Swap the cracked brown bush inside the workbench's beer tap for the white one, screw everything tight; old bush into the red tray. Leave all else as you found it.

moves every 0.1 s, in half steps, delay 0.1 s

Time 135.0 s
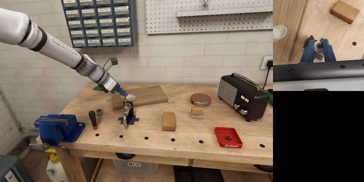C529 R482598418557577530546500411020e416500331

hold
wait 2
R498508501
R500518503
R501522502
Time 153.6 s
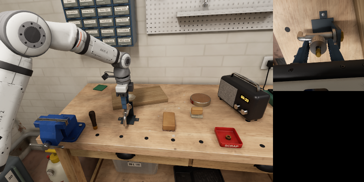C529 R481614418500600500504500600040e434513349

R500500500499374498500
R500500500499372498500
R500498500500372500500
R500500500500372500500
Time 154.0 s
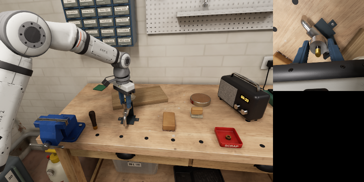C529 R481614418500600499425501566040e434513349

R502500499500374500500
R499500498500374500500
R500498500500372500500
R500500500500372500500
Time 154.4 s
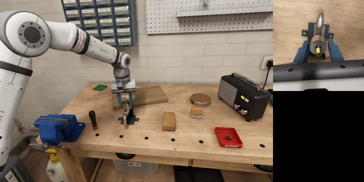C529 R481614417500600499402500483040e434513349

R500500500500372500500
R500500500500372500500
R500500500500372500500
R500500500500382500482
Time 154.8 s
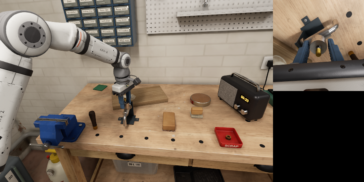C529 R481614418500600499453499412040e434513349

R500500500500422500500
hold
R500498500502494499500
hold
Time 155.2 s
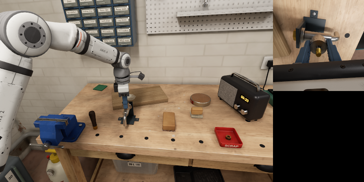C529 R481614417500600499508499400034e435513349

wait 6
R500496500
R500496500500500500500
hold
hold
R500496500500550500500
R500496500500600500500
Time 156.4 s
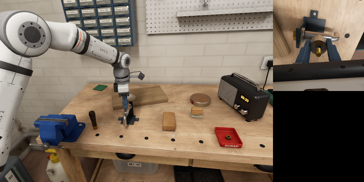C529 R481614417500600499506499400033e434513349

R500496500500626500500
R500496500500628500500
R500496500500628500500
R500496500500628500500
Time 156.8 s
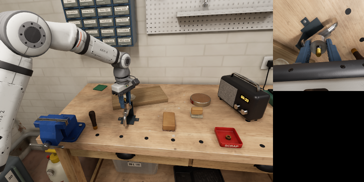C529 R481614418500600499427499431033e434513349

R499496498500628500500
R499496498500628500500
R499496498500628500500
R499496498500628500500
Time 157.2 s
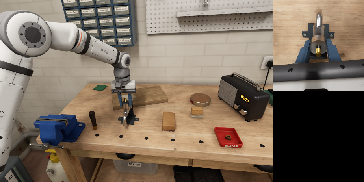C529 R481614418500600499401500514033e434513349

R499496498500628500500
R499496498500626500500
R499496498500626500500
R497496500500628500500
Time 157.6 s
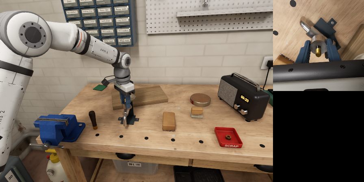C529 R481614418500600499449501586033e435513349

R497496500500628500500
R497496500500628500500
R497496500500628500500
R497496500500628500500
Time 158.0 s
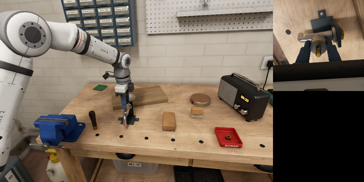C529 R481614417500600499536501593033e435513349

R497496500500628500500
R498496501500628500500
R498496501500628500500
R498496501500620500510
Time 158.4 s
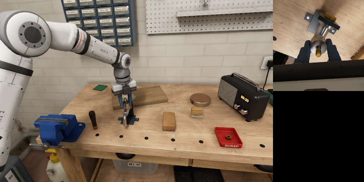C529 R481614417500600499595500530033e435513349

R498496501500578500507
R498498501500522500500
R500500500500454500500
R500502500500404500500
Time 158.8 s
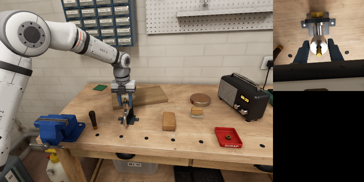C529 R481614418500600500599500490040e434513349

R500500500500378500500
R499500498500374500500
R502500499500372500500
R502500499500372500500
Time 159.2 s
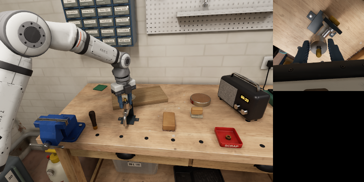C529 R480614418500600500574500567040e434513349

R500500500500372500500
R499500498500374500500
R499498498500372500500
R500498500500372500500
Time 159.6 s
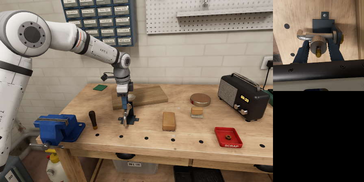C529 R480614417500600500494500600040e434513349

R500500500500372500500
R500500500499374498500
R500500500499374498500
R500498500500372500500
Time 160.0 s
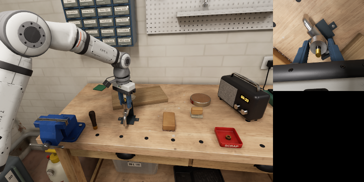C529 R481614417500600499418501557040e434513349

R500500500500372500500
R502500499500372500500
R500500500500372500500
R500500500500374500500
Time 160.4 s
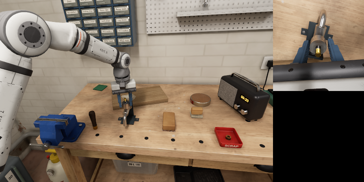C529 R481614417500600499404500471040e434513349

R500500500500374500500
R500498500500372500500
R500498500500372500500
R500500500500380500482
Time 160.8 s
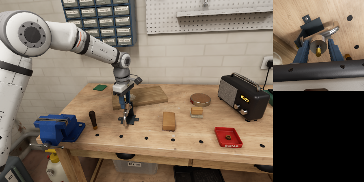C529 R481614418500600499463499407040e434513349

R500500500500422500500
R500500500500476500500
R500500500502542499500
R500500500502590499500
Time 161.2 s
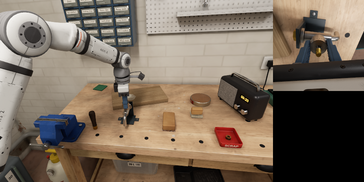C529 R481614417500600499503499400034e435513349

R500500500500614500500
R500500500500618500500
R500500500500620500500
R500500500500620500500
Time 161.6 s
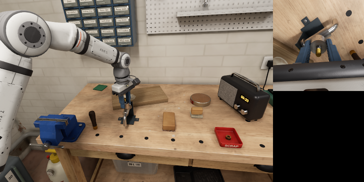C529 R481614418500600499432500427033e434513349

R500500500500620500500
R499500498500620500500
R499500498500620500500
R499500498500620500500
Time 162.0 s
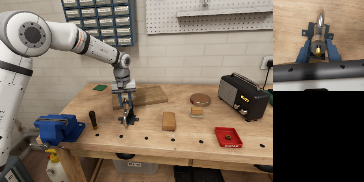C529 R481614418500600499400500503033e434513349

R499500498500620500500
R499500498500620500500
R499500498500620500500
R499500498500620500500
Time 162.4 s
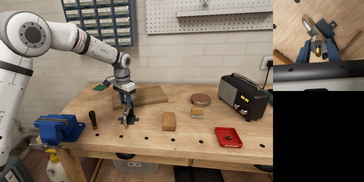C529 R481614418500600499436501576033e435513349

R497500500500620500500
R497500500500620500500
R497500500500620500500
R497500500500612500500
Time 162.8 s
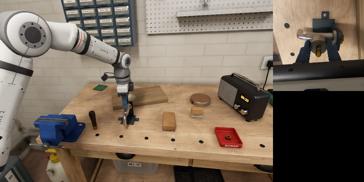C529 R481614417500600499514501599033e435513349

R497500500500574500500
hold
hold
R498500501500500500500
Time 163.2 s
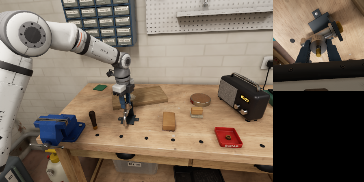C529 R481614417500600499555501584033e435513349

R498500501500504500500
R498500501500520500500
R498500501500538500500
R498500501500548500500
R498500501500550500500
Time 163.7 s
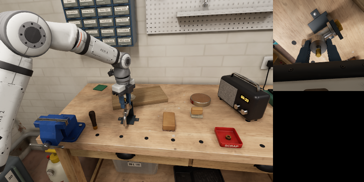C529 R481614417500600499565501576033e435513349

R498500501500552500500
R498500501500550500500
R498498501500532500500
R500498500500514500500
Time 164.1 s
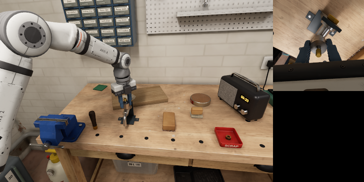C529 R481614418500600499587500549034e435513349

hold
hold
R499498498500502500512
hold
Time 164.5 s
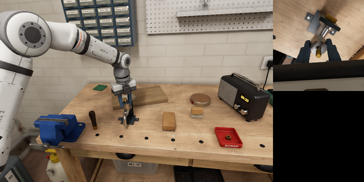C529 R481614418500600499589500545033e435513349

hold
R500500500
R500490500
R502468499
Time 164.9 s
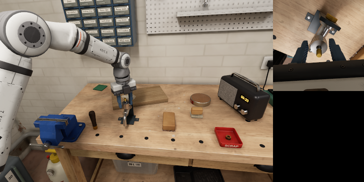C529 R480614418500600499590500544046e434513349

R502444499500498500500
R500434500500492500500
R488434497500470500500
R465438492500438500500
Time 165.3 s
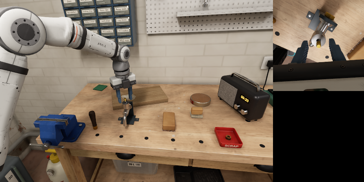C529 R481605418500600499589500546046e433511346

R445450485500412500505
R431470483500398500500
R429488485500394500500
R431498483498394501500
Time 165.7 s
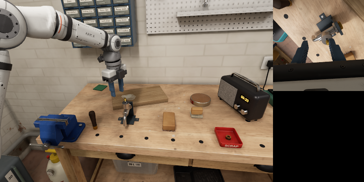C529 R471595415500600500552500585046e426506340

R432502482498394501500
R434506484498392501500
R434512484500392500500
R434520484500394500500
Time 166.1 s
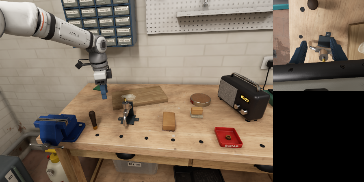C529 R457595412500600499479501598051e419502335

R432530482500396500500
R435542485498400501500
R450548489498416501500
R472546494501444502500
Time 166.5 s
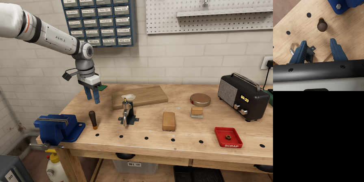C529 R443601409500600499419501558051e414500331

R489532496501470502500
R498516497500488500500
hold
hold
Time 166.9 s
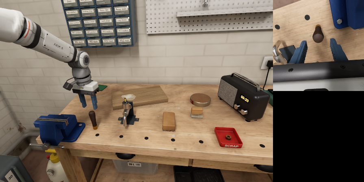C529 R439608408500600499406500534051e413500333

hold
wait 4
R501518502
R501536502
R502552499
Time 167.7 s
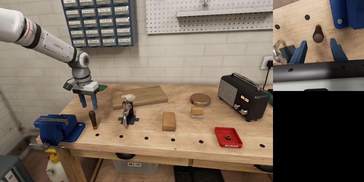C529 R440609408500600499406500534051e414501334

R502554499
R500550500
R500540500
R499522498
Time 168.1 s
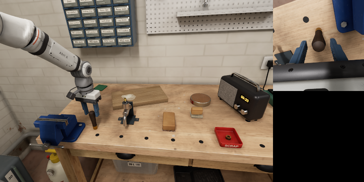C529 R440619408500600499406500534051e415503339

hold
hold
R500500500500500500469
hold
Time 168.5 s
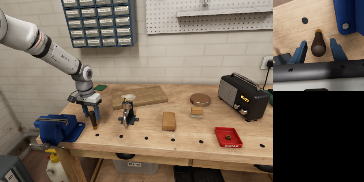C529 R440622407500600499406500534051e416504340

hold
hold
hold
hold
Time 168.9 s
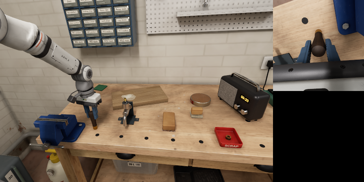C529 R440622408500600499406500534030e416504340

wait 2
R500472500500492500500
R503444500500478500500
R514416504500444500500
R525404506500412500500
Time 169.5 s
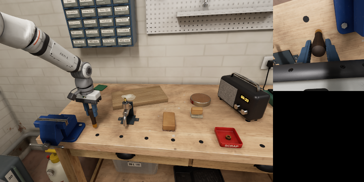C529 R440617408500600499404500527029e415502338

R537404511500392500500
R544414511500384500500
R551426513500382500500
R557434514500382500500
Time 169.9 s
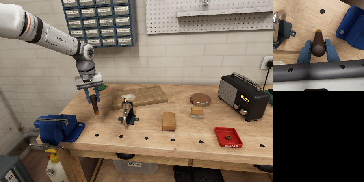C529 R447598409500600499409500459029e415500332

R561440516500382500500
R564446516499382498500
R571450518502382499500
R576454519502384499500
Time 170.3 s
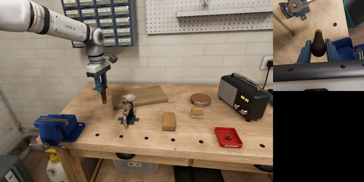C529 R459586413500600499469499405029e419501333

R587464520500386500500
R589478522500394500500
R568504518500422500500
R537522509502452499500
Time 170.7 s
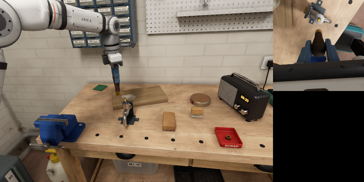C529 R476578417499600499545499411029e427506339

R512520503500478497500
hold
R502502499
R500500500
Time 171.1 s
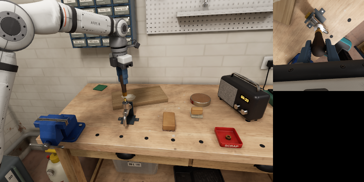C529 R481582418500600499564499423029e430508342

hold
hold
hold
R499510498
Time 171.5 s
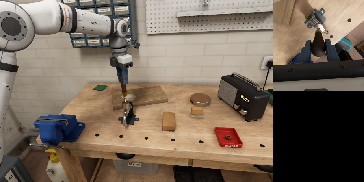C529 R481582418500600499564499423029e430508342

R499520498501502502500
R500522500500518500500
R500516500500540500500
R500514500500576500500
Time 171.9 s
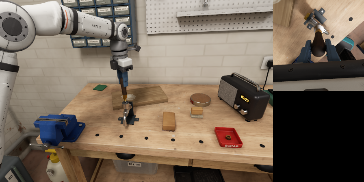C529 R481585418500600499557499418029e430508342

R500512500500606500500
R501508502500622500500
R501502502500626500500
R501502502500628500500
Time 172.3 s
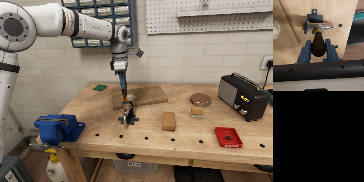C529 R481587418500600499487499401029e430508343

R501502502500628500500
R501502502500628500500
R501502502500628500500
R501502502500628500500
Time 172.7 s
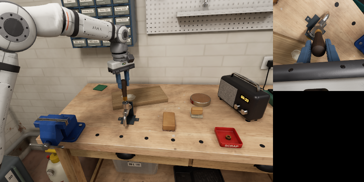C529 R481587418500600499414499449029e430508343

R501502502500628500500
R500502500500628500500
R502502499500628500500
R502502499500628500500
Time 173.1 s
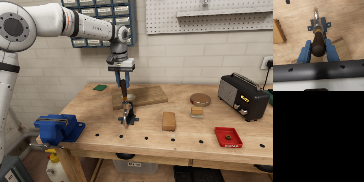C529 R481587418500600499406500535029e430508343

R502502499500628500500
R500502500500628500500
R500502500500628500500
R500502500500626500500
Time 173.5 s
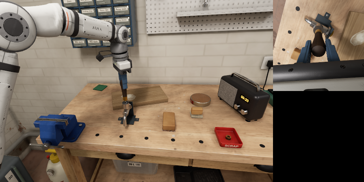C529 R481587418500600499470501595029e430508342

R500502500500626500500
R499502498500628500500
R499502498500628500500
R499502498500628500500
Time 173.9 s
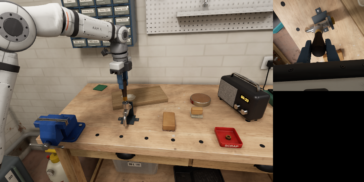C529 R481587418500600499555500583029e430508342

R500502500500628500500
R498502501500628500500
R498502501500620500500
R498502501500578500500
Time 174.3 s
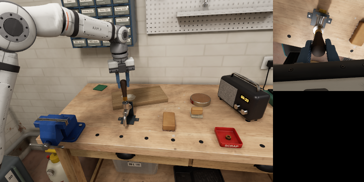C529 R481587418500600499600500509029e430508342

R498502501500532500500
hold
hold
R500500500500500500500
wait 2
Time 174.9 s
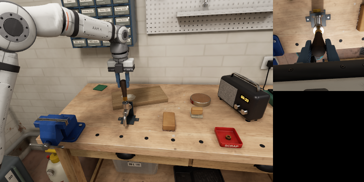C529 R481588418500600499599500484029e430508342

hold
R500500500500498500510
R498502501500490500507
R498502501500448500500
R500500500500404500500
R500498497500378500500
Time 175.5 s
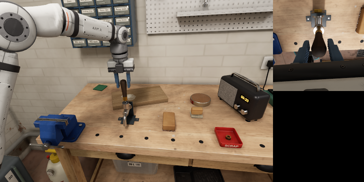C529 R481588418500600499600500498039e430508343

R502498499500374500500
R500500500500372500500
R500500500500372500500
R500500500500372500500
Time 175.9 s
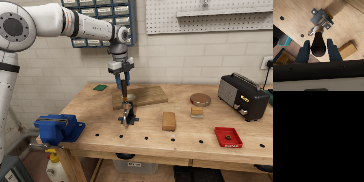C529 R481588418500600499566500575036e430508342

R500498500500374500500
R500500500500374500500
R500500500500372500500
R500498500500372500500
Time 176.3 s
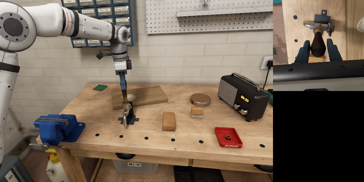C529 R481588418500600500482500598036e430508342

R500498500500372500500
R500500500500372500500
R502500499499372498500
R502498499499374498500
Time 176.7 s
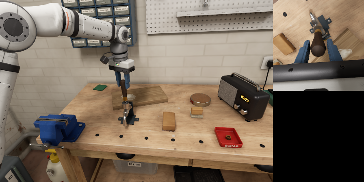C529 R481588418500600500412500547036e430508342

R500498500500374500500
R500500500500372500500
R500500500500372500500
R500500500500372500500
